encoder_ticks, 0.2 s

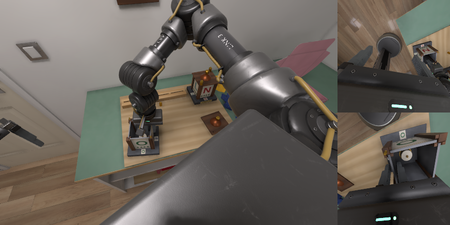R joints 102 19 -118 127 -64 -5 46, 397 -154 129, 0 0 -100, 53 84 0, 19. L joints 135 30 -106 134 -67 33 -138, 375 185 361, -1 0 -100, 46 -89 0, 110. Torso joints 812. Base. Head -36 53. Camera 110 -43 659, 48 -35 -80, -59 -81 0
3211,2267,700,3494,1324,1991,2573,19,3584,2385,838,3569,1283,2423,483,110,812,0,0,2048,1637,2656

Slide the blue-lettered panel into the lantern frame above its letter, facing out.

3211,2268,700,3494,1324,1991,2573,21,3585,2385,838,3569,1283,2423,483,110,812,0,0,2048,1637,2656
